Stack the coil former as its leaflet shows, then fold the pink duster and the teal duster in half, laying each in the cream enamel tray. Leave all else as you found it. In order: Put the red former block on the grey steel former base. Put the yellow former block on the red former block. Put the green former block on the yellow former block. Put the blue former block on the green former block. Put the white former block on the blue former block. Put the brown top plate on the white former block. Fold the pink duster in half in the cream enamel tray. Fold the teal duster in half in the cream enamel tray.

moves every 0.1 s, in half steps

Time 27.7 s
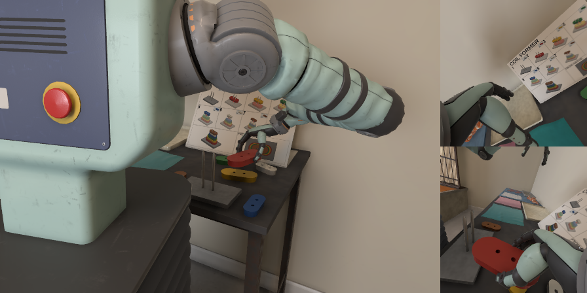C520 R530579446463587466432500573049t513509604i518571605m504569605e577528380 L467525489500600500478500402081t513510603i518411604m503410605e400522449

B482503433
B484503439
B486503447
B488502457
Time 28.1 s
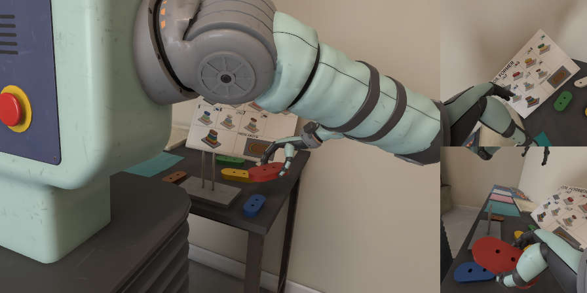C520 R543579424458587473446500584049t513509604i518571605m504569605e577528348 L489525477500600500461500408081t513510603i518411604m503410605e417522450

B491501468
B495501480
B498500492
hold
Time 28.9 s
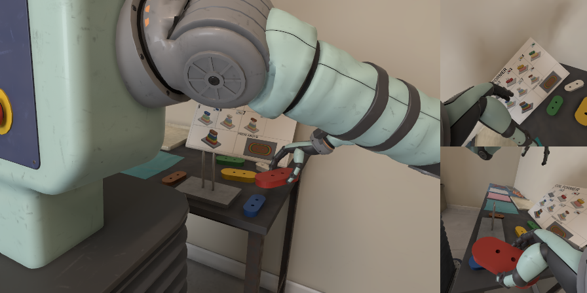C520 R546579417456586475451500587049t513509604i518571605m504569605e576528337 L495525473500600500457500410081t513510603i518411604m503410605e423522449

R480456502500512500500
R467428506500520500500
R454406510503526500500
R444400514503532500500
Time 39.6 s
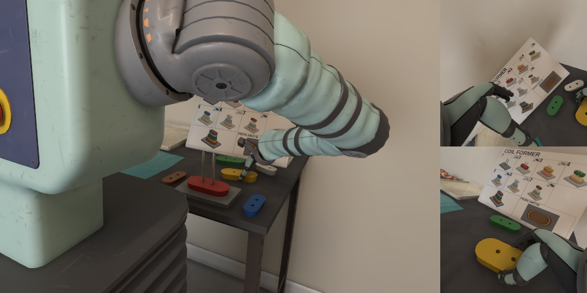C520 R526598458452587513526500597043t512512605i518569605m504567605e564532365 L495525473500600500457500410081t513510603i518411604m503410605e423522449

R492434491500502500500
R485408484
R478390477501504499500e530450485
R473380468501506499500
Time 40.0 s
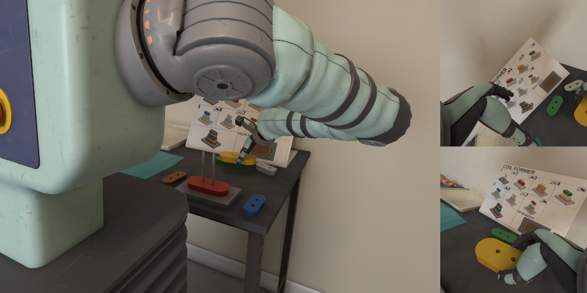C520 R523580455453587514528499596043t513512605i518568605m504567605e570525362 L495525473500600500457500410081t513510603i518411604m503410605e423522449

R464388459501506501500
R455406449501508501500
R441440432501512499500
R430474420503514497500
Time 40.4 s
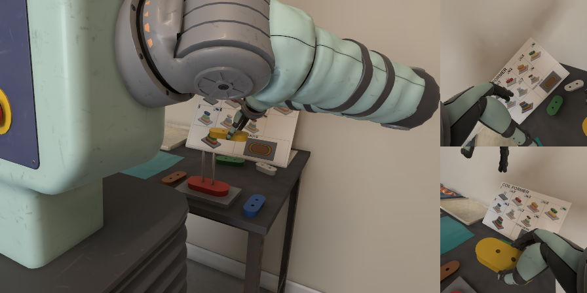C520 R514561444455587519535498594043t513512605i518568605m504567605e574519357 L495525473500600500457500410081t513510603i518411604m503410605e423522449

R433502423503514500500
R445518436503512500500
R464520459
R482516481500502500500
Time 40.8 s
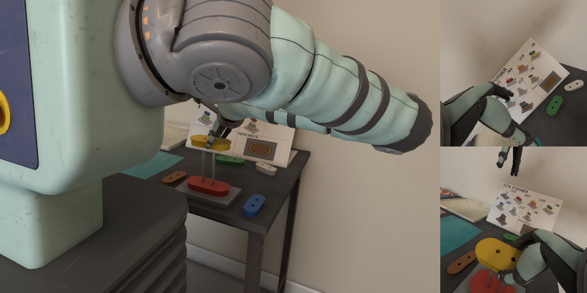C520 R503563431457587525543495590043t513512605i518568605m504567605e572528355 L495525473500600500457500410081t513510603i518411604m503410605e423522449

Re497504503
R496500498
hold
hold
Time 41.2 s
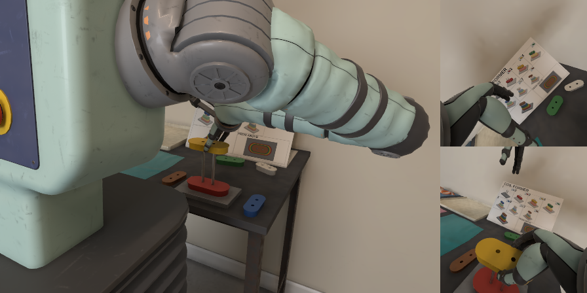C520 R502565431457587525543495590043t513512605i518568605m504567605e571528355 L495525473500600500457500410081t513510603i518411604m503410605e423522449

hold
R500498497497504500500
R500500497493506498500
R499504499
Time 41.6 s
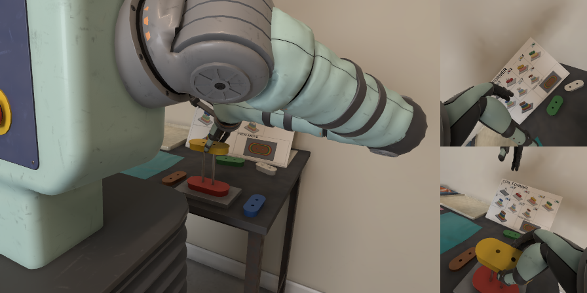C520 R502565430458588523546498589043t513512605i518568605m504567605e571528356 L495525473500600500457500410081t513510603i518411604m503410605e423522449

R496506498
R497506497
R499508499
R499508499t500517497i500490499m499494499
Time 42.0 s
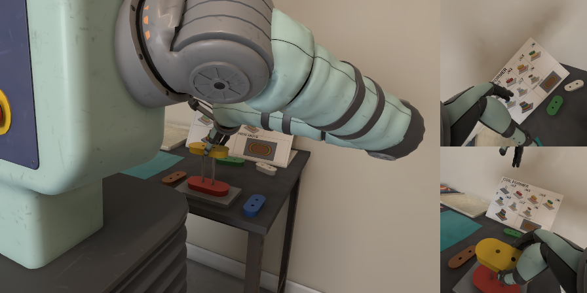C520 R502568430458588523545498589043t513512605i518568605m504567605e570530356 L495525473500600500457500410081t513510603i518411604m503410605e423522449

hold
R497500497
hold
hold
R499512499
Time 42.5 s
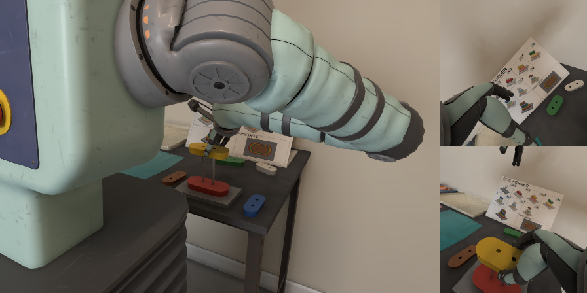C520 R502568430458588523545498589043t512513604i518569605m504568606e570530355 L495525473500600500457500410081t513510603i518411604m503410605e423522449

R499530499
R497552497e490528490
R499570496e488534487
R499570496e485536487
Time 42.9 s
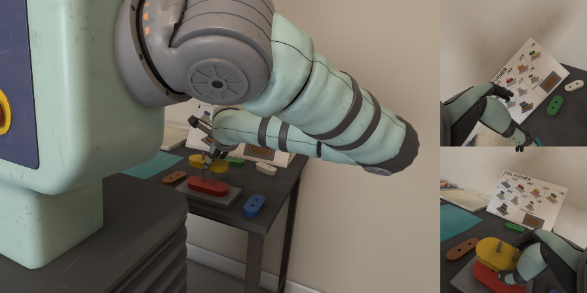C520 R502580430458588523545498589043t512513604i518569605m503568606e568536353 L495525473500600500457500410081t513510603i518411604m503410605e423522449

R497560497t501515497m500492498e485532490
R499540499e489520494
R500520497t501511498i499492499m500494498
R497506497t500504500i500497500m500498500
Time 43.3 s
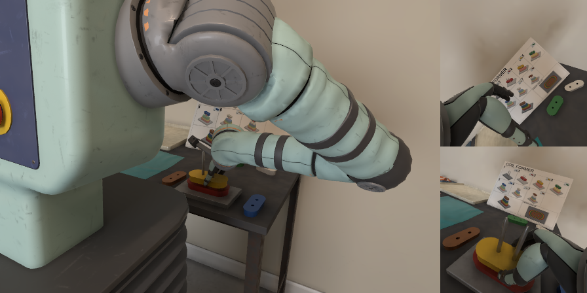C520 R502590430458588523545498589043t512513604i518569605m503568605e566541351 L495525473500600500457500410081t513510603i518411604m503410605e423522449

Rt500499500i500501500m500501500
Ri500501500m500501500
R500496497t500498500i500501500m500502500
Rt500498500i500502500m500502500
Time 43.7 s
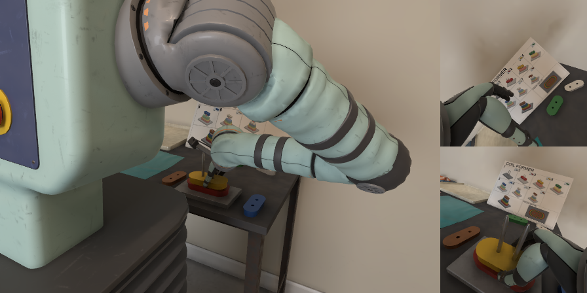C520 R502590430458588523545498589047t512511604i518571605m503570605e566541351 L495525473500600500457500410081t513510603i518411604m503410605e423522449

R499496499t500493500i500505500m500505500
Rt500493500i500506500
Ri500504500
Rt501498500i500499500
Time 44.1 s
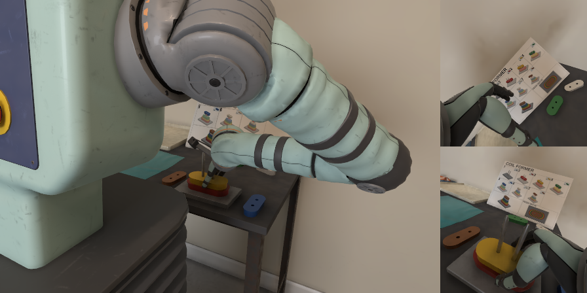C520 R502590430458588523545498589059t512504604i518577606m503575605e566541351 L495525473500600500457500410081t513510603i518411604m503410605e423522449

hold
hold
R504484496 L500512503499498496500t500495501i500505501m500506500
R514468489 L505532509497496491500t500489501i500511501m500511500
R532456481499502499500 L512558516495494486500i500512501m500512500
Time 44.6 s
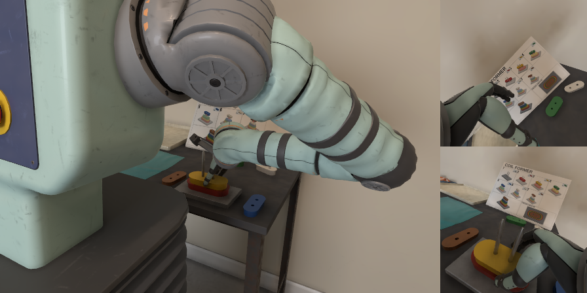C520 R504587429458588523546498589058t513504604i518575606m503575605e567539350 L496528474503600499458500409077t513506604i518416605m504415605e422525448

R550448474497502494500 L516584523492492480500t500489500i500511500m500511500
R573456466495502491500e543430461 L518598527491492476500t500492501i500504501m500502500
R590470458492504488500e542422449 L519604529491492473500t500498500i500501500m500501500
R600480454490506484500e535422441 L520608530491490473500t500496500i500501500m500501500
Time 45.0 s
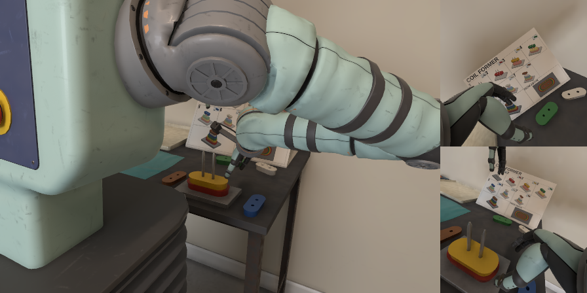C520 R520579422464591521548498588058t513504604i518575606m503575605e577525341 L501550480520598492464499407059t513495605i518425606m504423605e418538444

R607484453489506483500 L520608530492488472500t500486499i500509499m500506499
R609488452489506483500 L520610530492488472500t500500499i500499500m500502500
R607488453489506483500 L519608529494490473500t500498500i500501500m500502500
R607488453488506481500 L515598524495492477500t500506500i500497500
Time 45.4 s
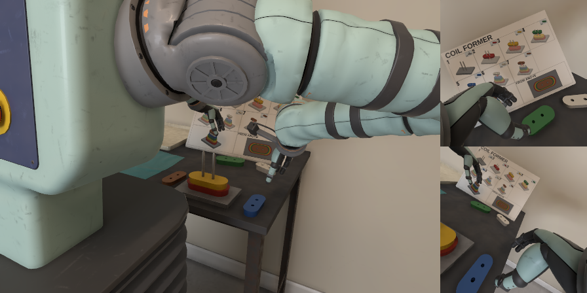C520 R545576411477596515552499586058t513504604i518575606m503575605e581508326 L507574487540591488472500404051t513491604i518427606m504427605e416547438

R607488453488506481500 L511582517496494482500t500504500
R609486455488506481500 L504558510499496487500t500503500
R606486455489506483500 L501532504
R602488456488508484500 L499512501500498497500
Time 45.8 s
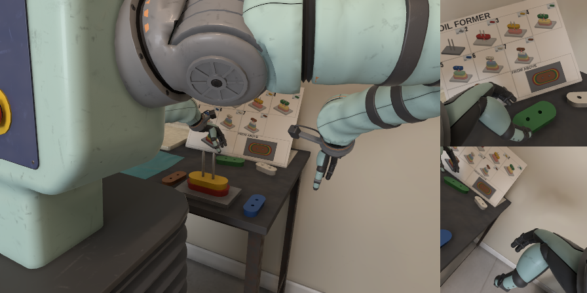C520 R569574401491599507555499583058t513504604i518575606m503575605e580496315 L509588490548587487474500403054t513494604i518427606m504427605e417550435

R593490459488506484500
R570490469492504488500
R543492481496504493500
R519494491
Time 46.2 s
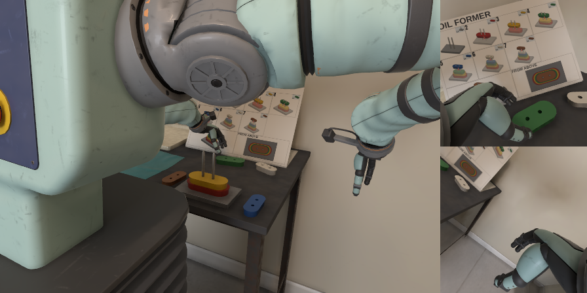C520 R586573393499600501558500581058t513504604i518575606m503575605e578490310 L509589490549587488475500403055t513494604i518427606m504427605e417550434

R504496496499500499500
R499498499499500499500
hold
hold
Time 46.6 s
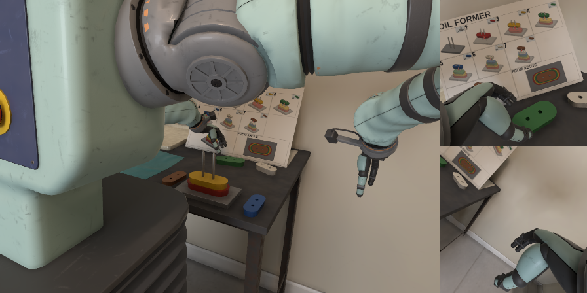C520 R587573393500600500558500581058t513504604i518575606m503575605e578490310 L509589490549587488475500403055t513494604i518427606m504427605e417550434

hold
hold
R496494498 L496496498
L496494498
hold
R497496500
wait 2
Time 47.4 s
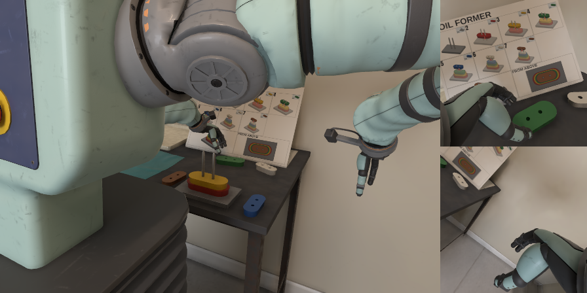C520 R587573393500600500558500581058t513504604i518575606m503575605e578490310 L509588490549587488475500403055t513494604i518427606m504427605e417550434

L500504497
L506512497
L513522496
L519530493
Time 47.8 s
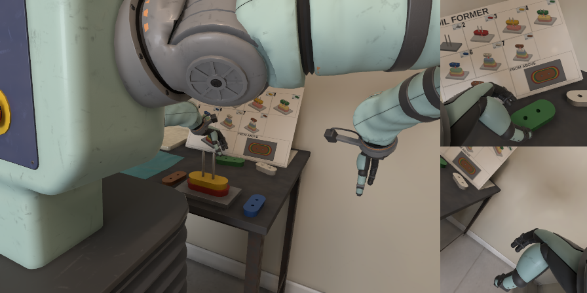C520 R587572393500600500558500581058t513504604i518575606m503575605e578490310 L511592490549586488475500403055t513494604i518427606m504427605e419550434

L517532495
L514526495
L507516496500500500500
L503508497
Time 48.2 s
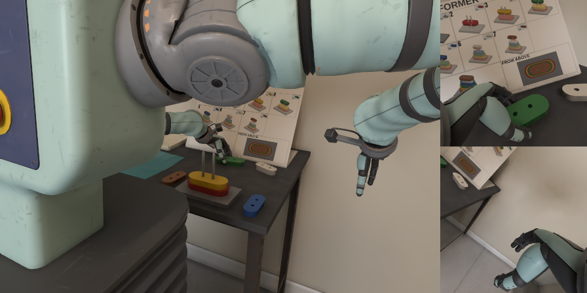C520 R587573393500600500558500581058t513504604i518575606m503575605e578490310 L514598489548587487475500403055t513494604i518427606m504427605e424550432

hold
L499498499
Lt500497500i500502500m500503500
Lt500495500i500504500m500505500
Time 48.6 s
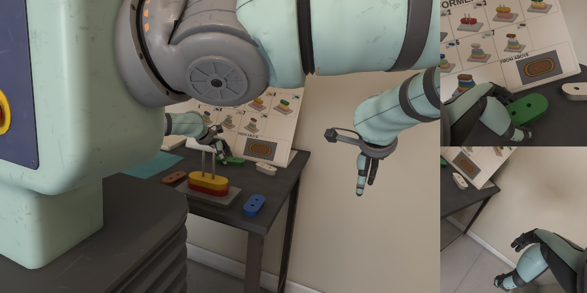C520 R587573393500600500558500581058t513504604i518575606m503575605e578490310 L515599489548587487475500403053t513493604i518428606m504428605e425549432

Lt500495500m500505500
Lt500495500i500504500m500505500
Lt500496500i500504500m500505500
Lt500496500i500505500m500505500
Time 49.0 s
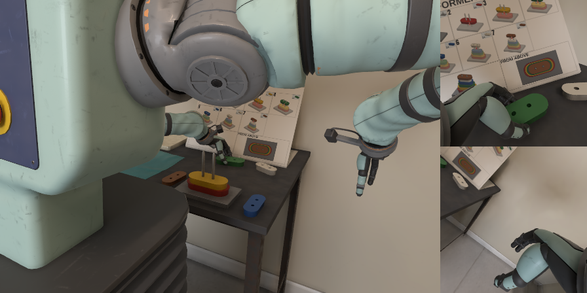C520 R587573393500600500558500581058t513504604i518575606m503575605e578490310 L515599489548587487475500403042t513488605i518432606m504434605e425549432

Lt500496500i500499500m500505500
Lt500498500i500501500m500501500
Lt501492499i500505499m500502499
Lt501485498i500510499m500504499
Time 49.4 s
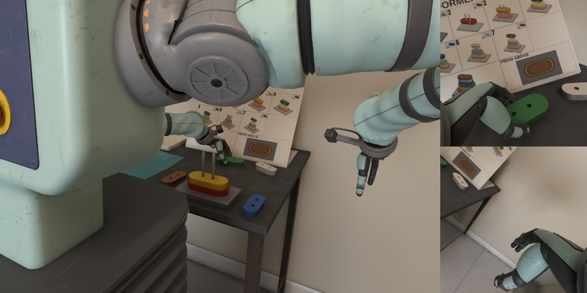C520 R587573393500600500558500581058t513504604i518575606m503575605e578490310 L515599489548587488475500403040t513487604i518433605m504435605e425549432

Lt501483497i500511498m500505498
Lt501486498m500506499
Lt501490498i500508499
hold
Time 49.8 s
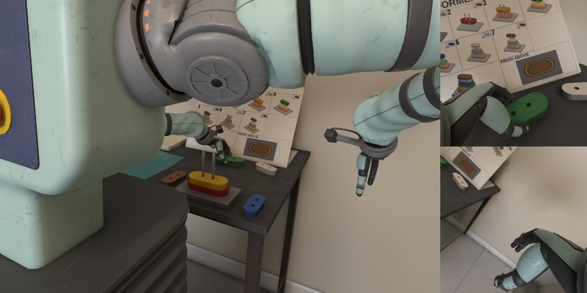C520 R587573393500600500558500581058t513504604i518575606m503575605e578490310 L515599489548587487475500403037t513486604i518435605m504436605e425549432

Li500507499m500505499
L497494497t500488498
L497484497
L496470496
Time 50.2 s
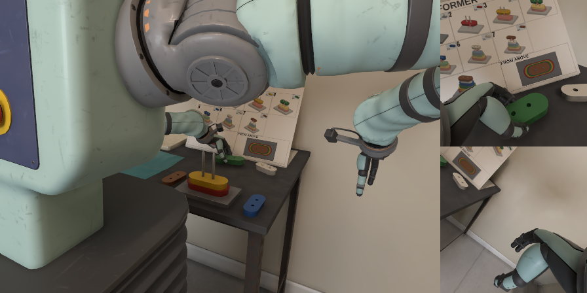C520 R587573393500600500558500581058t513504604i518575606m503575605e578490310 L515597489548587487475500403037t513486604i518435605m504436605e425550432

L493446490e480500511
L489424480500502500500
L487408466500504500500t501487498i500508499
L486398453501506499500t502485498i500509499m500505499
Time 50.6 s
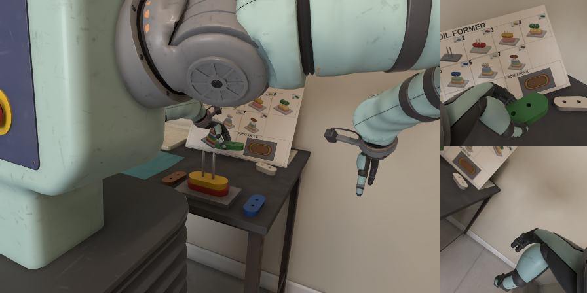C520 R587572393500600500558500581058t513504604i518575606m503575605e578490310 L513580483548587487473500404037t512486604i518435605m504436605e419551434

L482396446501506499500t502483497i500510499m500506499
L480400441500506500500e483498505
L478420430500508500500t501484497e482504501
L474442417501510499500e480516491
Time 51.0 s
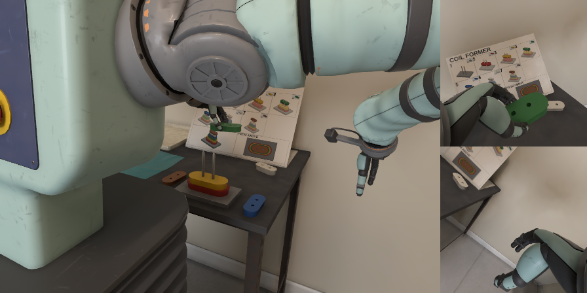C520 R587573393500600500558500581058t513504604i518575606m503575605e578490310 L508561469548587486468502405037t513485604i518435606m504436605e414552434

L469468403501510499500e477528478
L465488393500512500500
L465500390500512500500
L466508392501512499500
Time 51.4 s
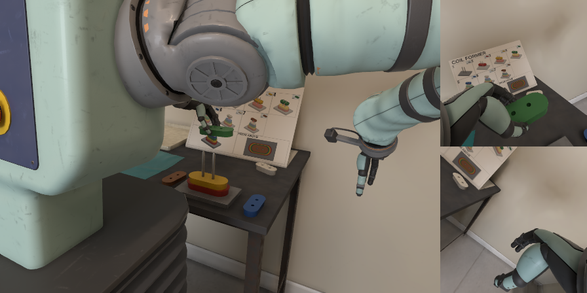C520 R587572393500600500558500581058t513504604i518575606m503575605e578490310 L501560446547586484461504408037t513485604i518435606m504436605e407560427

L473514410501510499500
L479520432500508500500
L487520460
L493514484
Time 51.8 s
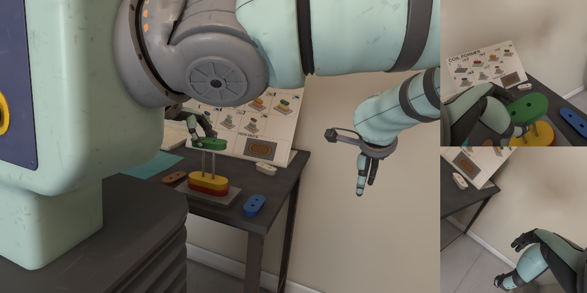C520 R587572393500600500558500581058t513504604i518575606m503575605e578490310 L497564433547586482457505410037t513485604i518435606m504436605e402566419

L497506494500502500500
L497500497500502500500
hold
hold
hold
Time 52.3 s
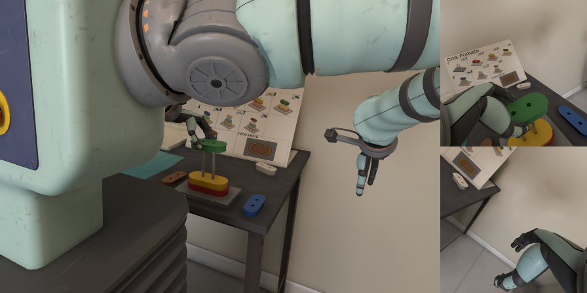C520 R587573393500600500558500581058t513504604i518575606m503575605e578490310 L497565433547587482456505410037t513485604i518435606m504436605e402566419

L497498500498500504500
L499502501500500508500
L499506499
L499506499
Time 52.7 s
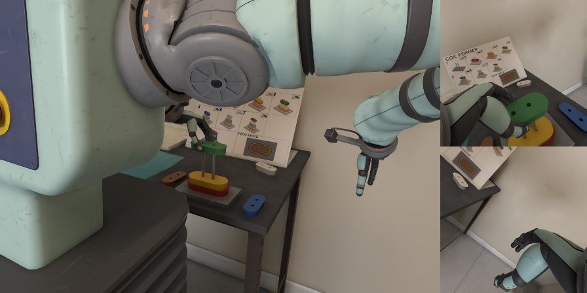C520 R587573393500600500558500581058t513504604i518575606m503575605e578490310 L497566433543588482456503410037t513485604i518435606m504436605e403566419

L497508500
L496508498
L496506498
L497504500
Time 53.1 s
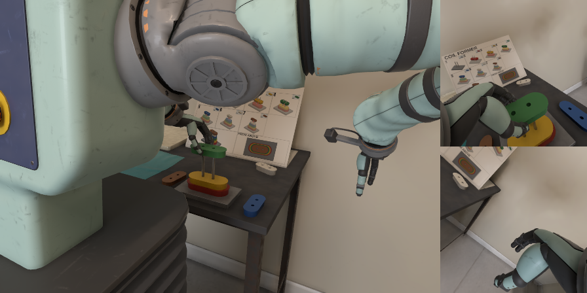C520 R587572393500600500558500581058t513504604i518575606m503575605e578490310 L497568433543588482456503410037t513485604i518435606m504436605e402567419

hold
hold
hold
L497508497e494498506
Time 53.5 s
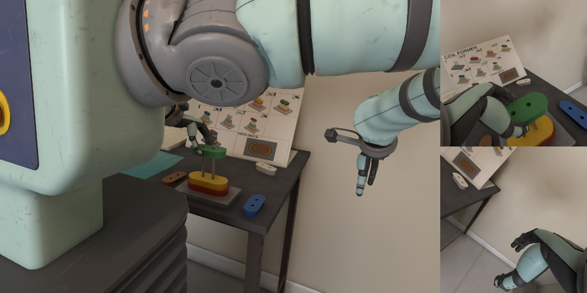C520 R587573393500600500558500581058t513504604i518575606m503575605e578490310 L497569433543588482456503410037t513485604i518435606m504436605e402567418

L497522497
L497540500
L497554500
L496556498
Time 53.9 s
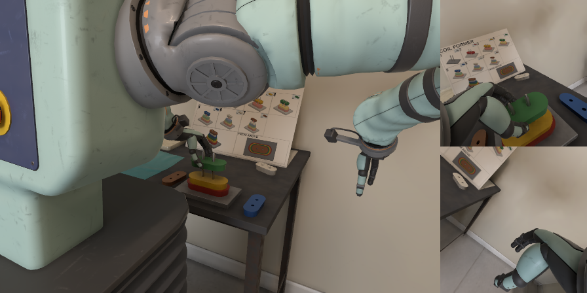C520 R587573393500600500558500581058t513504604i518575606m503575605e578490310 L497580433543588482456503410037t513485604i518435606m504436605e398568417

L496548498
L499530499
L497514500t501488498i499508499m500505499
Lt500496500i500503500m500502500
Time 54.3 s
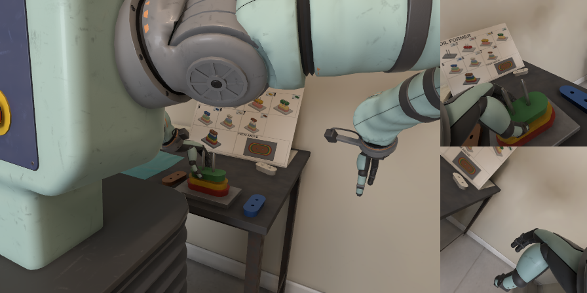C520 R587573393500600500558500581058t513504604i518575606m503575605e578490310 L497586433543588482456503410037t513485604i518435606m504436605e396569415

Lt500501500i500499500m500499500
Lt500501500i500499500m500498500
Lt500501500i500498500m500498500
Lt500502500i500498500m500497500
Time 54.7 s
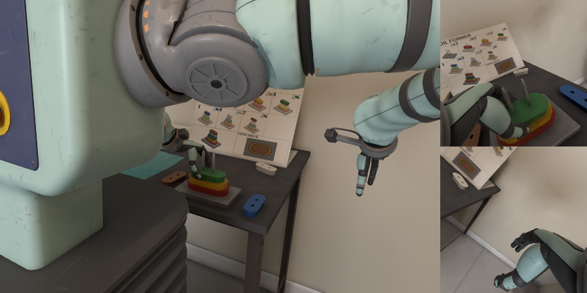C520 R587573393500600500558500581058t513504604i518575606m503575605e578490310 L497586433543588482456503410042t513487604i518433606m504434605e395569415

Lt500505500i500495500m500494500
Lt500507500i500494500
Lt500505500i500497500
Lt500502500
hold
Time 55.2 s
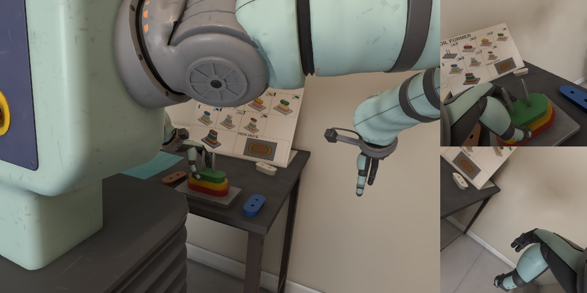C520 R587573393500600500558500581058t513504604i518575606m503575605e578490310 L497586433543588482456503410052t513493605i518428606m504429605e395569416

hold
R480494505500486500500t500504500i500496500m500495500 L490482501
R463492513500468500500 L480464505
R439488522500446500500t500502500i500501500m500499500 L463444516501500501500e484484524
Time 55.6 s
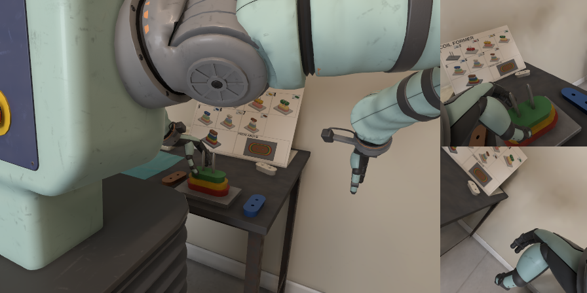C520 R581572395500600500543501590052t513507604i518572606m503571605e578490311 L494581434543588482456503410052t513493604i518428606m504428605e395568416

R416486530500428500500t500507500i500497500m500499500 L447426526503500506500e478476535
R404488536500416500500t500501500i500498500m500499500e508502531 L431418538504500510500e473470542
R399492538501412501500t500504500m500498500 L420420549505500514500e468462547
R397496540501410501500t500499500m500499500 L412422553507500519500e463454551
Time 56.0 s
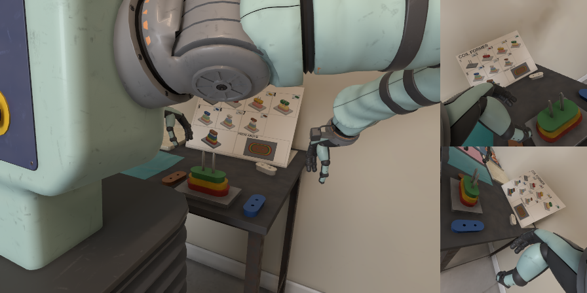C520 R561570404500600500481500598048t513510604i518570606m503570605e580491317 L478564444535592485456502410052t513493604i518428606m504428605e388562425

R400504540500410500500 L411420554507500519500e458442554
R399524538500410500500 L410420553507500519500
R400542537501414501500 L410420553507498519500
R414556532501424501500 L411420554509498519500
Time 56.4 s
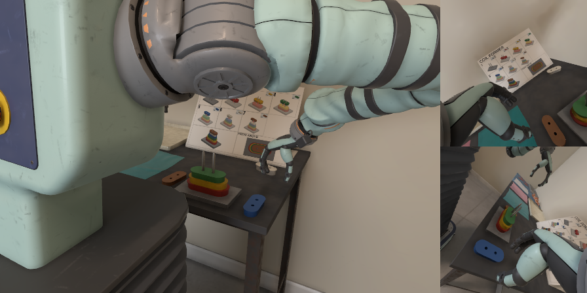C520 R540578412500600500424500565048t513509604i518570606m503570605e581502334 L459547456522597491456501410052t513493604i518428606m504428605e377547436

R431562524500440500500 L409420556509500519500
R456550514500462500500 L410420553507500519500e441416523
R479532504500482500500 L411420551507498519500e449422513
R493514498 L414424549507498519500e455428505
